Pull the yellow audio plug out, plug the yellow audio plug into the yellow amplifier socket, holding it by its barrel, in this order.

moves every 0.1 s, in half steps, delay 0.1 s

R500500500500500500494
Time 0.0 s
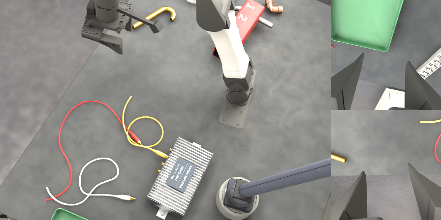C564 R493755421501600498471499404075 L451757281501600501472501404075

R507500484496500498500
R516500459490500497491
R530500422480502493500
R544500382468502492490
R552496351460504492500
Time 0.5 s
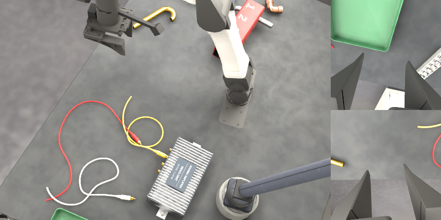C564 R496757415506600493472495404050 L451757281501600501472501404075

R554494337456506492491
R556498333454508492500
R554508333454510492490
R552518333452512492500
R547526331452512492500
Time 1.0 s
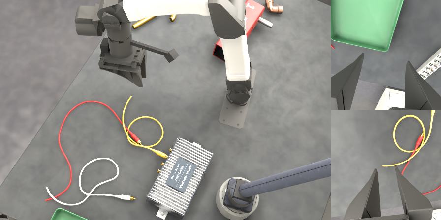C564 R508760388515594470470475408031 L451757281501600501472501404075

R542534338452512494500
R534540346454512496500
R525540365458512498500
R514534387464512502497
R502520416470512506500
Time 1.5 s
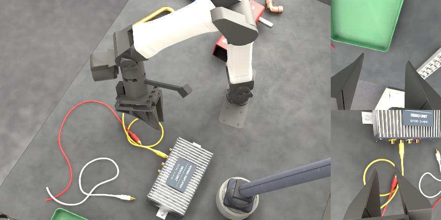C564 R519769363522584450465459416028 L451757281501600501472501404075

R491508444
hold
R487490479490506507500
hold
hold
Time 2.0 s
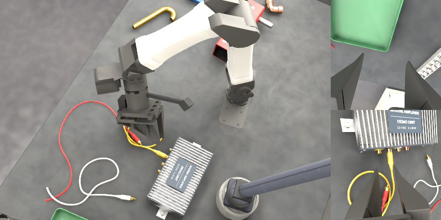C564 R518771357518580443462452421028 L451757281501600501472501404075

hold
R501492488
R505502482496504498500
R509516472494506496500
R514528465493508490500
R514536461493510488500
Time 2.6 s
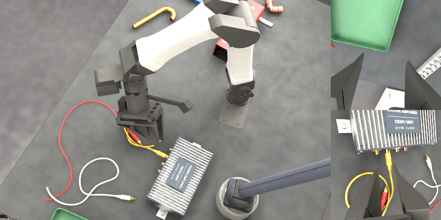C564 R519772355518580442461452422028 L451757281501600501472501404075

R510536463495508490500
R506536466
R505530472
R503524476498504496500
R503518482
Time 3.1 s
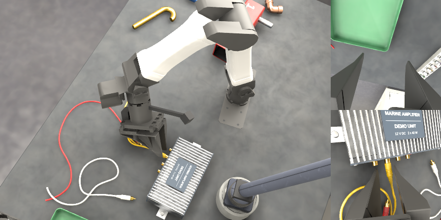C564 R520777351519579441457453423028 L451757281501600501472501404075

R503514486
hold
R508510492
hold
R510508493498500494472
